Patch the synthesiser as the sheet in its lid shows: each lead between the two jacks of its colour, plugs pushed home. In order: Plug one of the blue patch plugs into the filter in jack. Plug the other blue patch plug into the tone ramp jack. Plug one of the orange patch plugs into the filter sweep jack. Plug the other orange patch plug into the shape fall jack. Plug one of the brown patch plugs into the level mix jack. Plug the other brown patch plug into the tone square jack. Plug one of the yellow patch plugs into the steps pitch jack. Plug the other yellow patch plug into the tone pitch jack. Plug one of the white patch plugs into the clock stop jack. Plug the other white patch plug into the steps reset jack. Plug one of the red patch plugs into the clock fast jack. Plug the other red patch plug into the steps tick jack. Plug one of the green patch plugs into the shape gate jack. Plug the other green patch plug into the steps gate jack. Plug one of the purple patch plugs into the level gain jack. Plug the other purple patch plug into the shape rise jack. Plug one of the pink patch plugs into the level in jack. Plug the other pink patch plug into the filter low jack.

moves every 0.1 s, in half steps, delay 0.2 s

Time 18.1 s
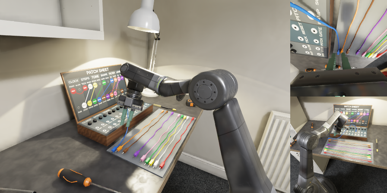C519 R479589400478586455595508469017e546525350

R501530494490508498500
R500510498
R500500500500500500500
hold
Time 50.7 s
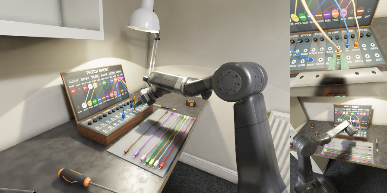C519 R489585453436567537550500587010e561518348

hold
hold
hold
hold
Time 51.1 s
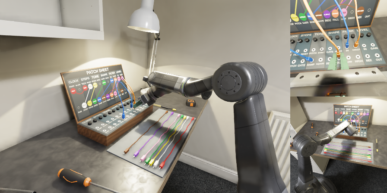C519 R489585453436567537550500587010e561518348

R502506498
R503514496
R501518496
R500516498
R500510498498500500500
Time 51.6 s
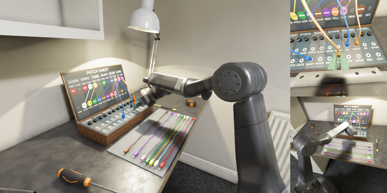C519 R489587453436567537550500587010e561519349

hold
hold
R498516498498500498500
R498526500497500495500
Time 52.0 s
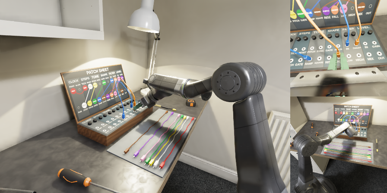C519 R489588453436567537550500587010e561519349

R498530500497500495500
R498536500
R498528500497500495500
hold
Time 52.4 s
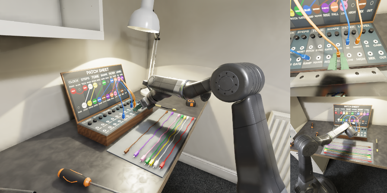C519 R489590453436568537550500587010e560519350

R498528500
hold
R498526500
R500514500496500497500
R500504498498500498510
R500502498498500498507
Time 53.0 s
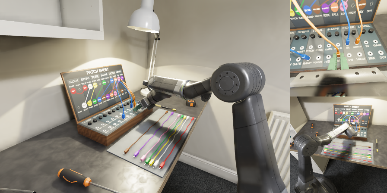C519 R489590453436567537550500586010e560519350

R500500498
hold
hold
R500498498500500500500
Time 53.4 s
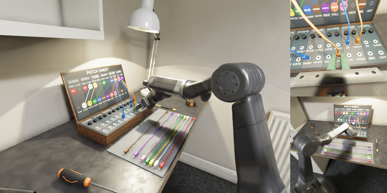C519 R489590453436568537550500586017e561519349

R505494497
R519480487
R537462479500498498500
R555454480505490487500
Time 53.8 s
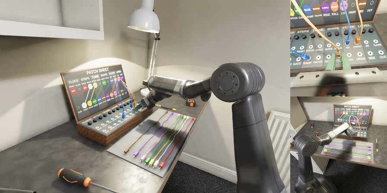C519 R490590452437568537550500586017e561519349

R565460488508478471500
R559480501510470459500
R548498515511466453500
R542508522513464452500
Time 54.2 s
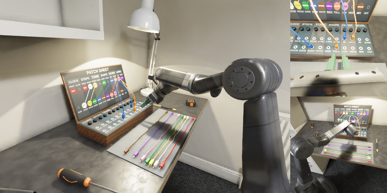C519 R501581449443575533540490591017e566516344

R542506522514464450500
R543506521514464450500
R542504522513464452500
R542504524513464452500
